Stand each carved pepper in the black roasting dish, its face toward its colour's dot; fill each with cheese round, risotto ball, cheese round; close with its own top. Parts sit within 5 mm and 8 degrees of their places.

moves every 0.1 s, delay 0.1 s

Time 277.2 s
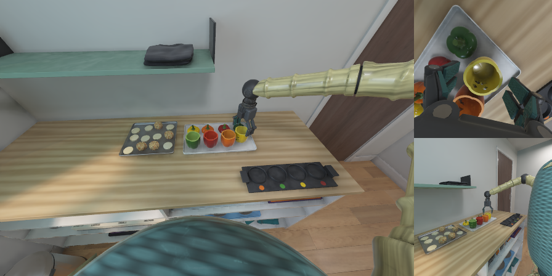C545 R553635397500600500545500411097e635535319 E511545

R499504500500533500500e494492501
R499506500501532500500e495495502
R500512500501526500500e496499503
R500517500500518500500e496503504
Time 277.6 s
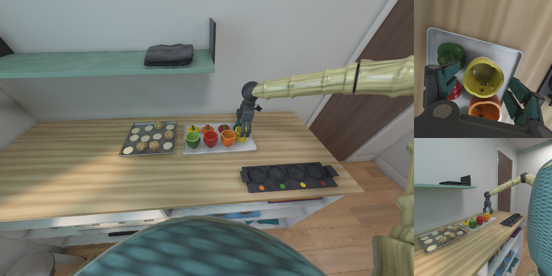C545 R553637397500600500497500400097e632532320 E511545

R500516500500509500500
R500511500
R500505500
R499501500500500500474
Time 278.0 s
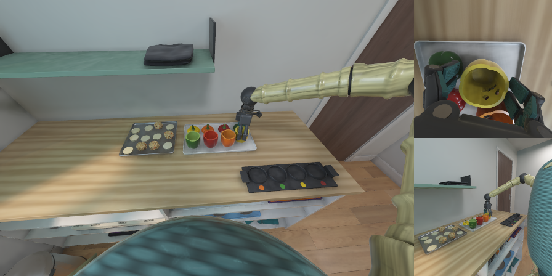C545 R553644397500600500480500402097e631533321 E511545

R499500500
hold
hold
hold
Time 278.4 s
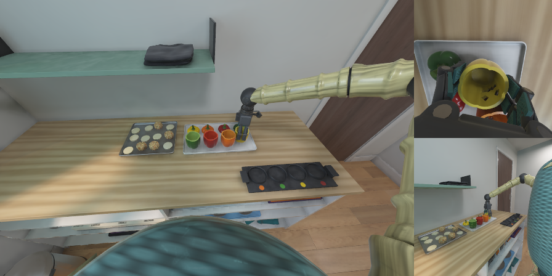C545 R553644397500600500480500402077e631533322 E511545

hold
R500494500500500500494
R501487499
R503479496500499500500e507492491
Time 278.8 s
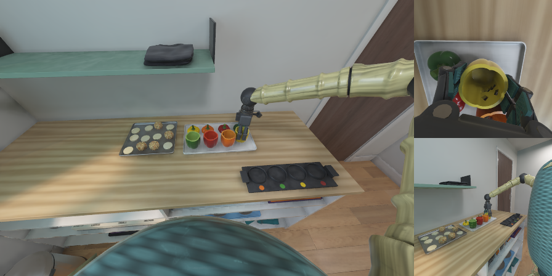C545 R553643397500600500480500402075e631533321 E511545

R508477492500498500500e512492487
R520483482500492500500e522493478
R532490470500484500500e534498469
R540496462499478500500e542503461
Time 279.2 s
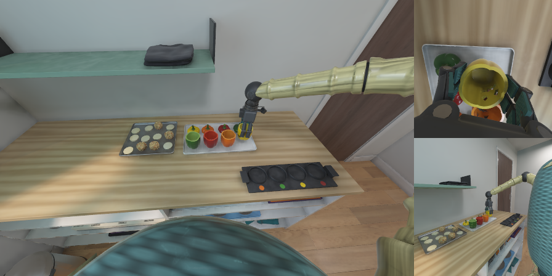C545 R558635392500600501486501401075e637529315 E511545

R544498459499474500500e543506457
R544499457499473499500e544509453
R544498457499473499500e542511450
R544498458499473499500e539513448
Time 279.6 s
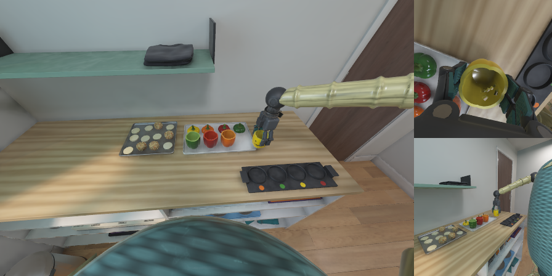C545 R576634375500600501523501403075e656532296 E511545

R542498459499474500500e536516447
R539498463499476500500e531516449
R535499467499479499500e525515454
R529499472499482499500e520516461
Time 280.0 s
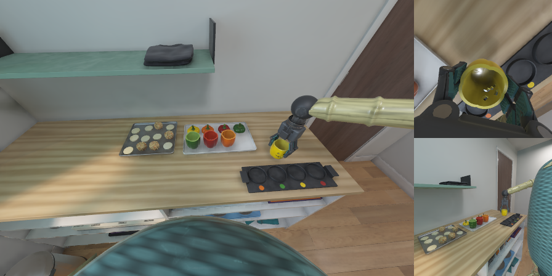C545 R594633358499600501558501419075e672539273 E511545

R525500476499486499500e516515466
R520501481499490499500e512513473
R515503485499494499500
R510504491499497500500
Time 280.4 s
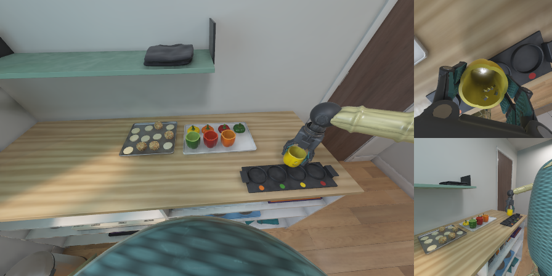C545 R606634347500600501574501433075e680546257 E511545

R506503495500498500500
R502501498
R500500499
hold
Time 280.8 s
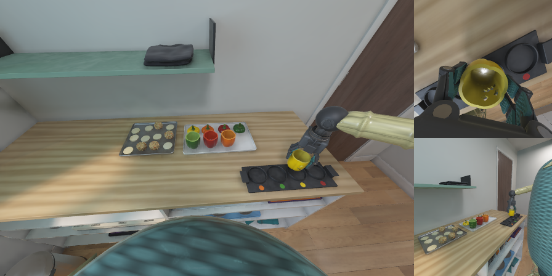C545 R609635344500600501577501436075e681548253 E511545

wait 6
R499499500
hold
hold
R501498496500501500500
R504496492
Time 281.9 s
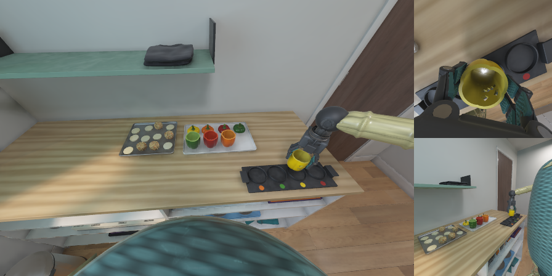C545 R609635344500600501577500436075e682548253 E511545

R506496489500501500500
R506498488499501500500
R504501492
R502502496
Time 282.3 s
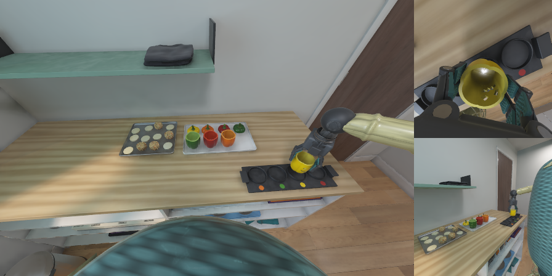C545 R611634340500600500576500435075e683550247 E511545

R500502498
hold
hold
R500499500
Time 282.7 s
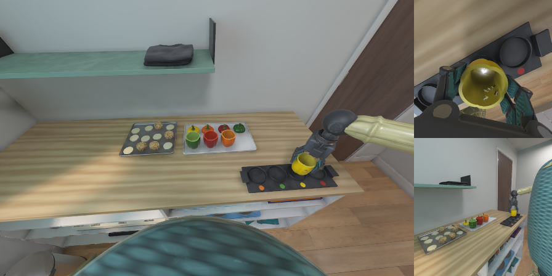C545 R612635339500600500576500435075e684551246 E511545

hold
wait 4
R499505499
R499511498
R500514499
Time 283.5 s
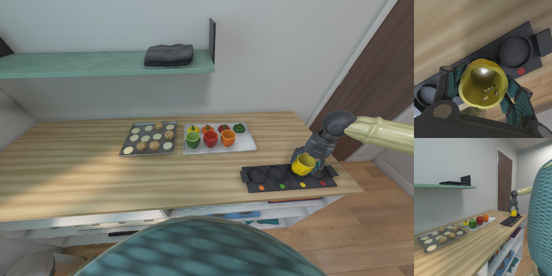C545 R612637338500600500576500435075e684551246 E511545

R500514500
R499510500
R499506499
hold
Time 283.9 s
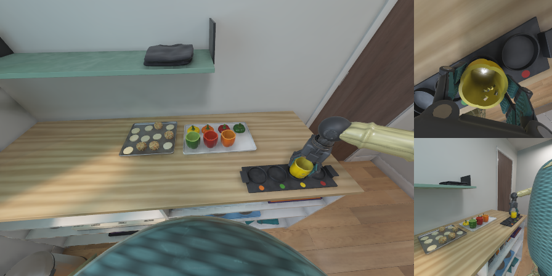C545 R612642338500600500576500435075e684552247 E511545

R499500500
hold
hold
R500500500500500500512
